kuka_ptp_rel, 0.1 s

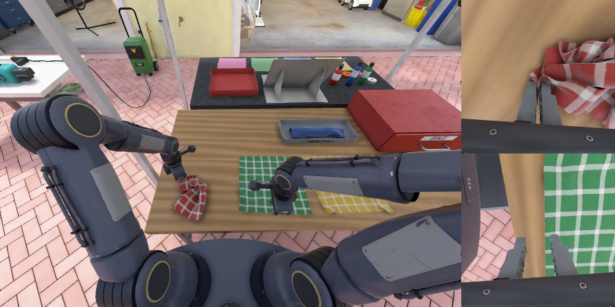R joints -18 10 1 138 -28 43 -48, 274 -155 102, 0 0 -100, 100 0 0, 30. L joints -1 37 -6 108 -27 37 -41, 443 226 18, -1 0 -100, -86 -51 1, 4. Torso joints 466. Base. Head 0 52. Camera 48 0 693, 62 0 -78, 0 -100 0

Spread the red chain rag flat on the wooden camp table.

R: PTP_REL {A1 -0.02, A2 -0.08, A3 0.01, A4 -0.14, A5 0.15, A6 0.22, A7 0.10}
L: PTP_REL {A1 -0.25, A2 -0.53, A3 -0.06, A4 0.33, A5 0.04, A6 0.03, A7 0.32}
L: GRIP(0.0)
